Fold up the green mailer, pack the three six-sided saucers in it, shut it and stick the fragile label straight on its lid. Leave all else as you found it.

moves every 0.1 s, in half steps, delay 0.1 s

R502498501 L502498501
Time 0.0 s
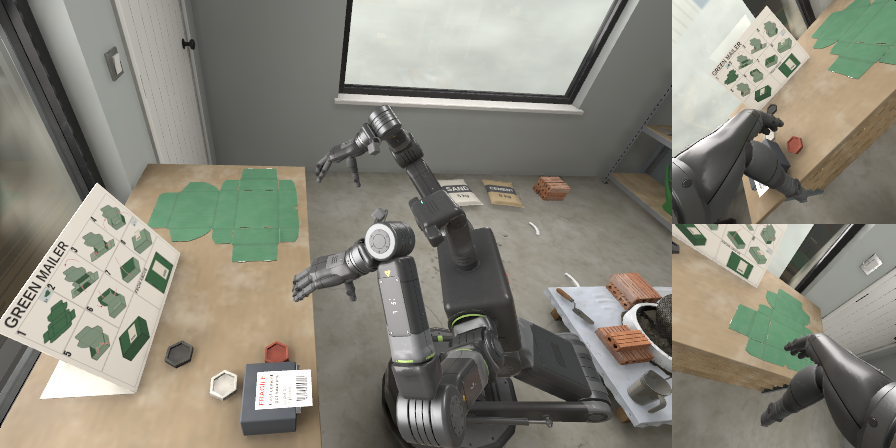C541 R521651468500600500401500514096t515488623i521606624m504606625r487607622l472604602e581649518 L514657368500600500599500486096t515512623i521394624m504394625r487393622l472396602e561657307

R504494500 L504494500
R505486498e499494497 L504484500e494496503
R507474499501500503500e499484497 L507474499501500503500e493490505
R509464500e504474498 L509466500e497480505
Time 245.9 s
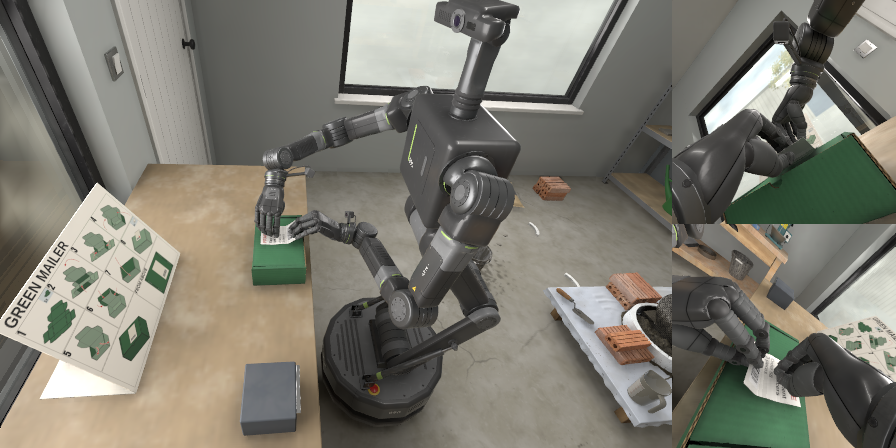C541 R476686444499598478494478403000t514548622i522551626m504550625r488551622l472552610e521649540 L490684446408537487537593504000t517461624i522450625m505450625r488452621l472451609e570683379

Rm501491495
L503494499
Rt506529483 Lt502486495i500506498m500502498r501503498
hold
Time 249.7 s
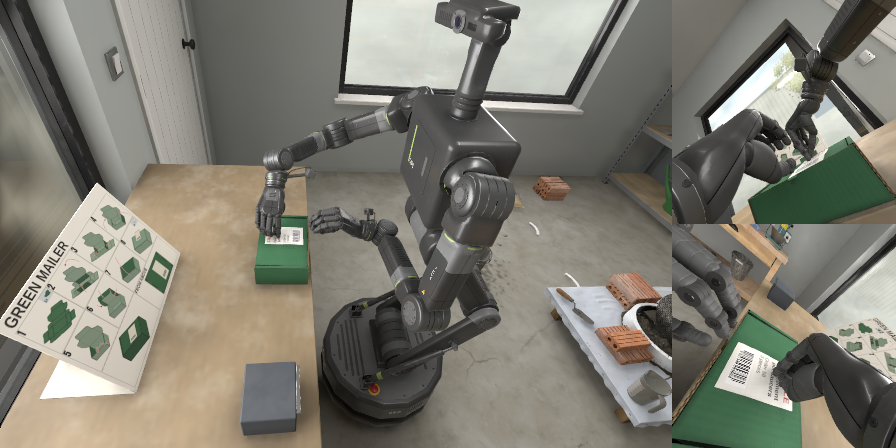C541 R477686444498598478494478403000t514547619i524550626m503549623r488551622l472552610e521649540 L506680448408537488536593505021t515471624i521436625m504435625r488435622l473433609e578684377

L493500501
Rt498496500
hold
L497500498
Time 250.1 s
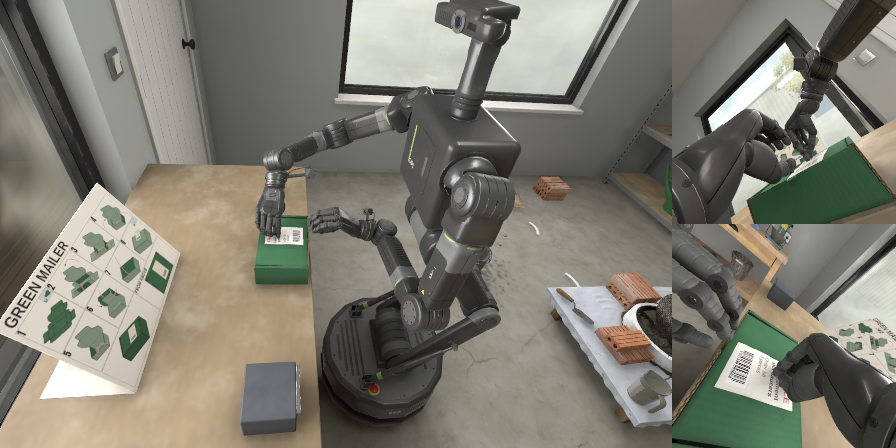C541 R477686444498598478494478403000t514546619i524550626m503549623r488551622l472552610e521649540 L505680448408537488536593505021t515471624i521436625m504435625r488435622l473433609e578684378

Rm499505503 L498500496
R510502506503504499500 L500496463
R524482507503510499500 L503492421
R545476502t499501500i500499500m499501502 L506490396e514472402
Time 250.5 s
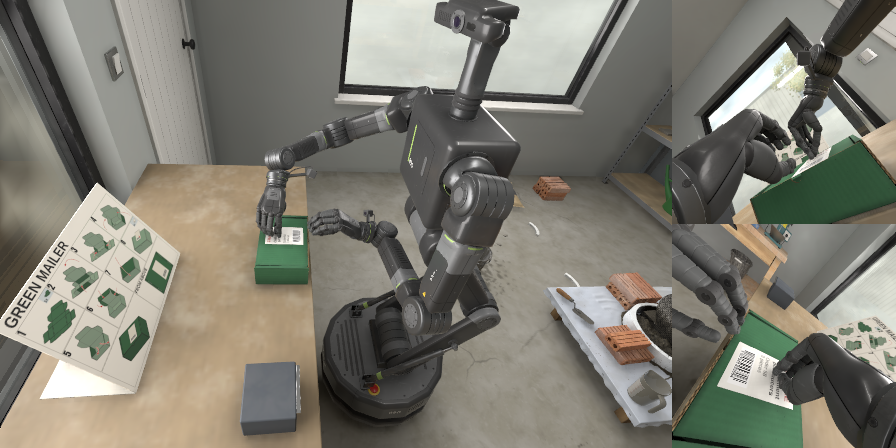C541 R479685445498598479491479403000t512543619i524552626m502553626r488551622l472552610e522648542 L505679441408537488537593505021t515471624i521436625m504435625r488435622l473433609e580683370

R556482502500504500500t502516495i498490497m500495498 L509488390e514462398
R545502502t505528487i496483492m501491495 L508486392e517456401
R520514502t505528486i497483492m502491495 L508486392e520450403
R503522499501500498500t504518490i499488494m502493496 L506488391e521442406
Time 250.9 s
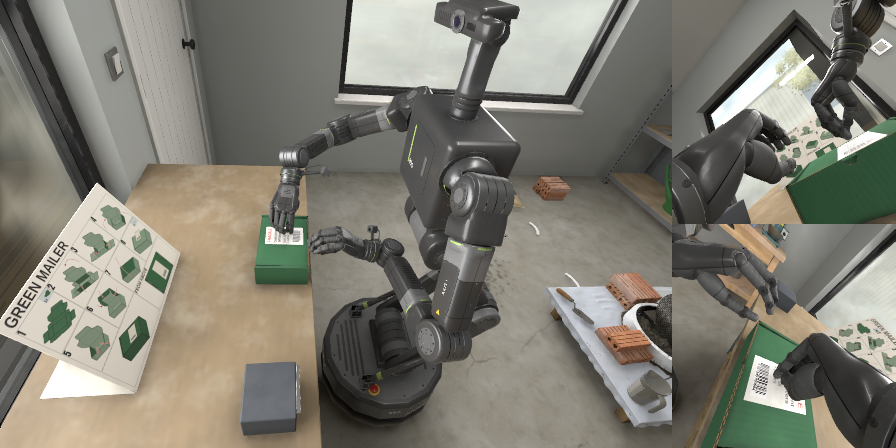C541 R487685445497598479489479403000t509553617i517547624m500555627r487551622l472552610e526649547 L507677418408537489537593505021t515471624i521436625m504435625r488435622l473433609e583674349

R498522499t505509495i505493498m503491496 L505490397e521438413
R498514499t504501499i506498500m503493497 L504490429e514454443
R502512501t503494501i507503501m503496498 L502496471
R523498504t500491502i502504501m502497499
